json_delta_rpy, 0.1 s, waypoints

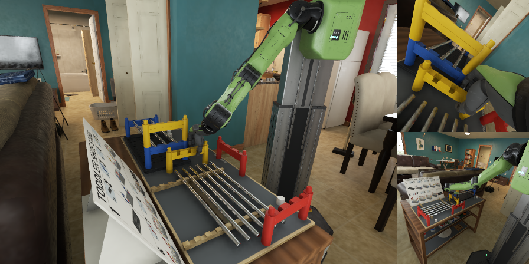R 312 -578 83, -12 -7 -99, -86 -49 14, 29, tips 15 25 124, 24 68 126, 6 69 125, -10 40 66. Base. Camera 1081 -553 441, -94 -2 -34, -3 100 3

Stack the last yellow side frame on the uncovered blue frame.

{"arm": {"position": {"x": 0.1, "y": 0.0, "z": 1.0}, "rotation": {"roll": -0.2, "pitch": 0.3, "yaw": 0.0}, "grip": 0.07, "thumb": {"thumb_x": 1.6, "thumb_y": 16.1, "thumb_z": -0.3}, "index": {"index_x": -1.9, "index_y": -9.6, "index_z": -1.0}, "middle": {"middle_x": -2.0, "middle_y": -7.0, "middle_z": 0.5}, "ring": {"ring_x": 0.0, "ring_y": 0.0, "ring_z": 0.6}}}
